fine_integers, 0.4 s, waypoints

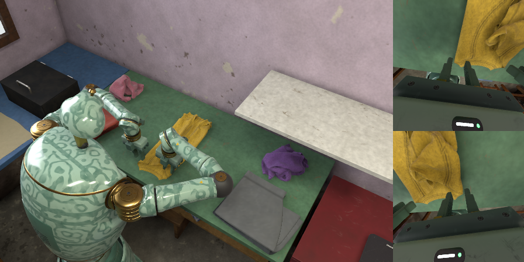R 416 -119 56, -1 11 -99, 14 -98 -11, 29. L 385 34 54, 2 -10 -99, 13 -99 10, 28. Base. Camera -245 -833 1296, 53 45 -72, 64 -77 0
41608,-11886,5603,-30241,-2076,2,2886,38515,3353,5416,30334,2014,145,2820,0,0,0

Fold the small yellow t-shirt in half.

41500,-11681,4487,-30367,-1813,81,2886,38485,3201,4231,30344,1892,123,3120,-21,-6,4
